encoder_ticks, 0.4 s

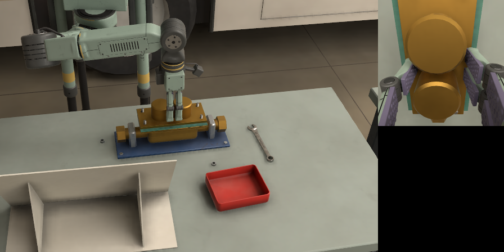R joints 25 112 -72 111 -62 98 -8, 558 247 128, 0 0 -100, 98 18 0, 58. Torso joints 604. Base. Camera 1814 242 1130, -76 3 -65, 2 100 3
2330,3325,1233,3312,1340,3161,1953,58,604,0,0,2048

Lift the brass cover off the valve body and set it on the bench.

2330,3325,1233,3311,1341,3161,1953,16,604,0,0,2048
